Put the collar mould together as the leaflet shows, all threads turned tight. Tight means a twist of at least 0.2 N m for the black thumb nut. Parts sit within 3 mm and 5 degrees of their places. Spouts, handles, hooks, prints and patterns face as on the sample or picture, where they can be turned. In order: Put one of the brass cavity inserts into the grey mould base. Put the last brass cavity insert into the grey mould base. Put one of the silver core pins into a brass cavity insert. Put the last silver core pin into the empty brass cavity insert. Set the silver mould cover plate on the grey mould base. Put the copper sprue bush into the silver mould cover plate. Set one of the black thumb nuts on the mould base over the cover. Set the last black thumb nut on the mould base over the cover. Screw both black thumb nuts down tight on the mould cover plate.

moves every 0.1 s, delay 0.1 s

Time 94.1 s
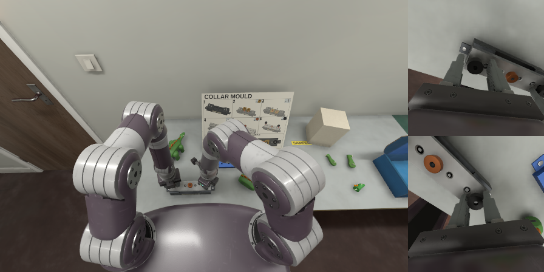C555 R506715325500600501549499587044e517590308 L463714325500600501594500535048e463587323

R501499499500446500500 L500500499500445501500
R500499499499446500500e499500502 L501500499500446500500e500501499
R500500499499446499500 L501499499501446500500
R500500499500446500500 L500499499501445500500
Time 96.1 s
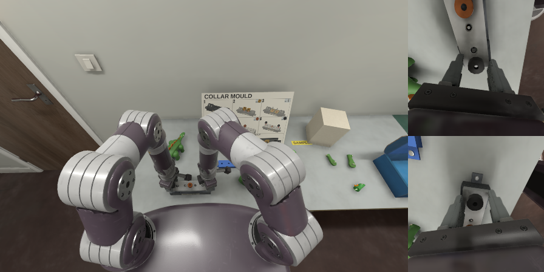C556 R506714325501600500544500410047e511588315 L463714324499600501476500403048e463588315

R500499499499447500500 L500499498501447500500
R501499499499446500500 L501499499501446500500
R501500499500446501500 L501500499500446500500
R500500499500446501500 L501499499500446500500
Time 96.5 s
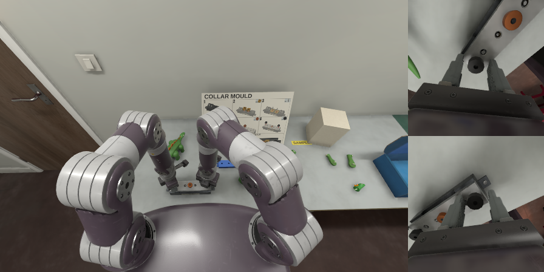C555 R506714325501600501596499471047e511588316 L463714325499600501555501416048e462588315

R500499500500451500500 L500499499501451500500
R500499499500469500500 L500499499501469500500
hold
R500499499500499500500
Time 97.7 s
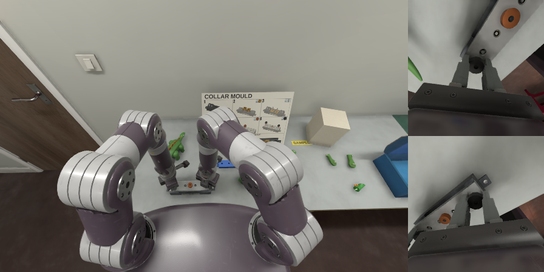C555 R506714325501600501585500447027e511588316 L463714325499600501530501405028e463588315

R502500499501554499500 L500500499499554501500
R503500499501554499500 L500500499499554500500
R503500499501555499500 L501500499499554501500
R503500499501554499500 L501500500500553501500
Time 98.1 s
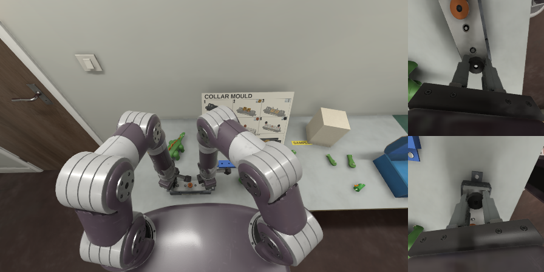C555 R506714325500600500519500402027e511588317 L464714324500600501451501413028e463588314

R503500499501554499500 L501500500499553501500
R503500498500555499500 L501500500499554501500
R503500498500555499500e508504486 L501500500500554501500e501501507
R503500498500555499500 L501500500500554501500
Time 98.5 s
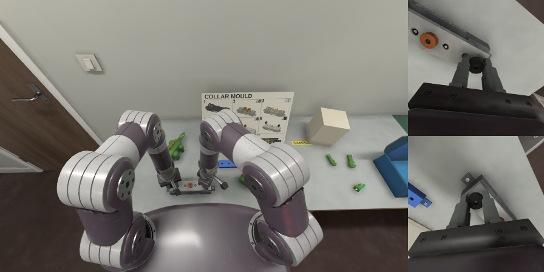C555 R506714326500600500441500419027e513588314 L463714325500600500403500476028e463587315

R503500497500554499500 L501500500500554501500
R503500497500554499500 L501500500500554501500
R502500497500555499500 L501500500500555500500
R502500497500555499500 L501500500500554500500
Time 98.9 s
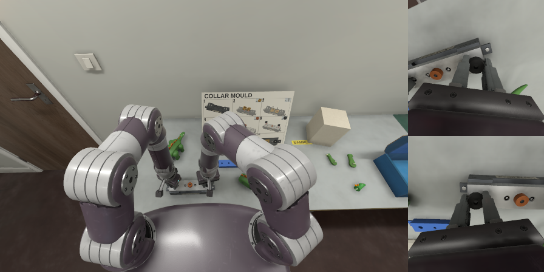C555 R506713326500600500401500488027e514588312 L463713324500600500417499555028e463586319

R502500497500554499500 L501500500500553500500
R501500497500554499500 L501500500500553500500
R501500497500554499500 L501500500500554500500
R501500497500554499500 L501500500500554500500
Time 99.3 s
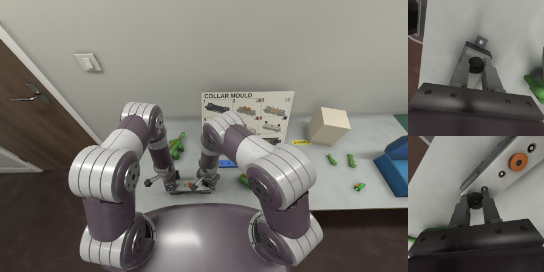C555 R506713326499600500423499564027e514588312 L463713324500600501482499598028e463586321

R501500497500555499500 L501500500500555500500
R500500498500554499500 L501500500500554500500e502500506
R500500498500554499500 L501499500500554501500
R500500498500554499500 L501499500499554501500
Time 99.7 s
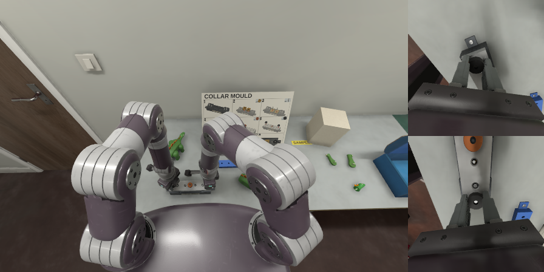C555 R506715326500600501494499600027e514589312 L463714325500600501560499580028e463587322

R500500498501555499500 L501499500499554501500
R500500499501551499500 L501499500500550501500
R500500499500532499500 L501499500500532501500
R500500499500512499500
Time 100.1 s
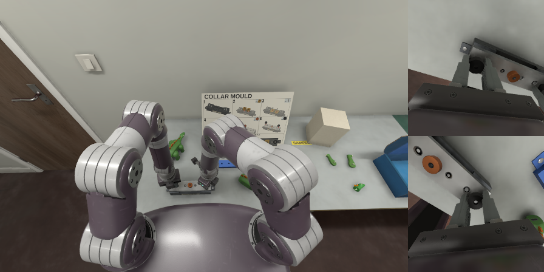C555 R506715325500600501564500577027e515589311 L463714324500600500599500517028e463587324

L501499500500502501500
hold
hold
R500500499500477499520e505503492 L501499500501476501520e503500502
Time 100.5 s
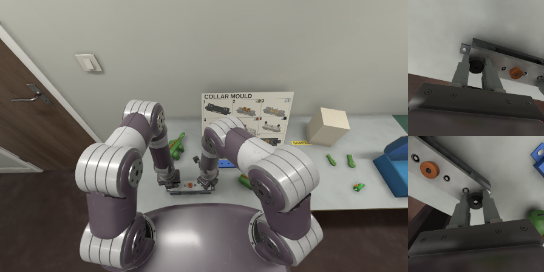C555 R506715325500600501568500573027e515590311 L463714325500600500599500512028e463587324

R500500499500454499500 L501499500501454501500
R501499499500445499500 L501500499500445500500
R501499499500445500500 L501499499500445500500
R500500500499446500500 L500500498500446500500
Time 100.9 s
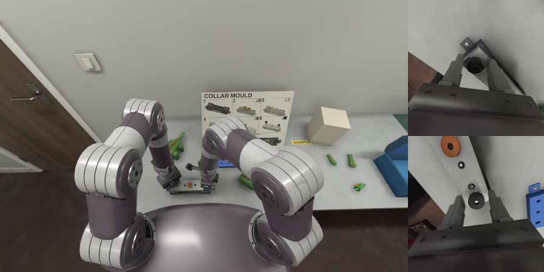C555 R506713325500600501510499600047e516589309 L463713325500600500572500570048e463586324

R500500500499446500500 L500499499500446500500
R501499499499446500500 L500499499500445500500
R501499499500446500500 L500499500501445500500
R501499498500446500500 L501500499501446500500
